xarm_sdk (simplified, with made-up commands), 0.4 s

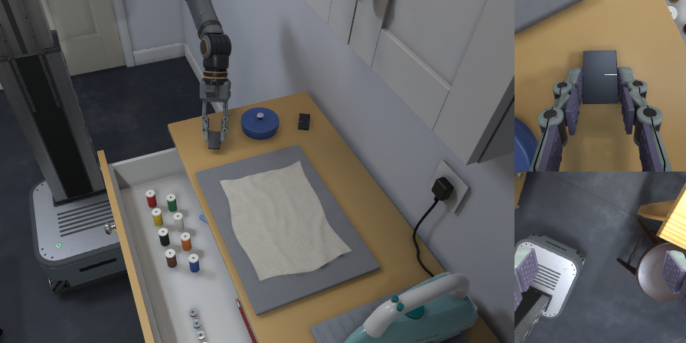R 524 -221 1016, 23 17 -96, 40 -91 -6, 106. L 431 437 890, 44 -20 -88, -42 -91 0, 31. Camera 1310 167 1739, -62 28 -74, 38 92 3
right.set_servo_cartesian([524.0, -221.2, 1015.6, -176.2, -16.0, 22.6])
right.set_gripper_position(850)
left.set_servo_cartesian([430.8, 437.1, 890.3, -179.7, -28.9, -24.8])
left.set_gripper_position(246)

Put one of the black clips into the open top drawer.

right.set_servo_cartesian([524.0, -221.4, 1015.7, -176.1, -16.1, 22.6])
left.set_servo_cartesian([432.3, 343.2, 907.1, -180.6, -24.4, -18.4])
left.set_gripper_position(0)
